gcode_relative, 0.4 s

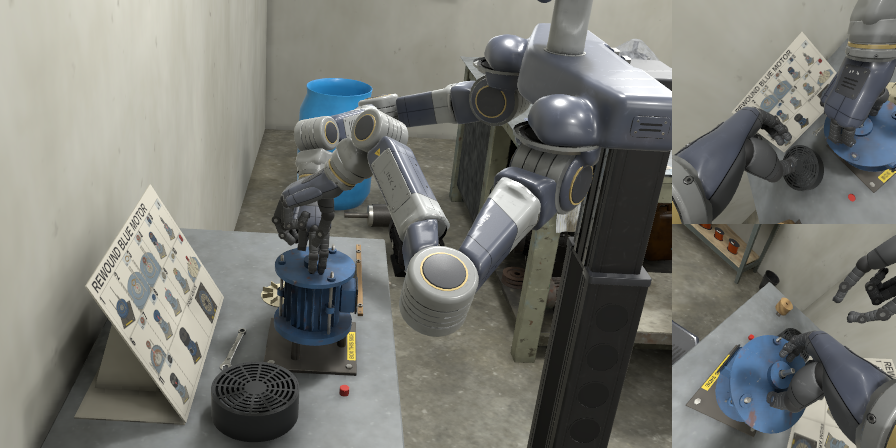R 432 0 203, 3 0 -100, -4 100 0, 58, tips 16 10 124, 24 83 125, 7 83 126, -10 41 60, -22 40 54. L 453 125 307, 2 0 -100, -97 25 -2, 26, tips 15 -27 124, 24 -67 125, 7 -67 125, -10 -40 66, -21 -39 59. Base. Camera 413 1313 898, -1 -90 -43, -100 -2 5

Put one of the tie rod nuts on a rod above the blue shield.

T1 G91 G1 X0.6 Y-0.5 Z16.3 A0.0 B0.0 C0.0 S58.0
T1 M100 (thumb) -1.0 0.5 0.0
T1 M100 (ring) 0.1 -1.2 6.0
T1 M100 (little) 1.1 -1.1 4.5
T2 G91 G1 X0.0 Y0.0 Z0.0 A0.0 B0.0 C0.0 S26.3
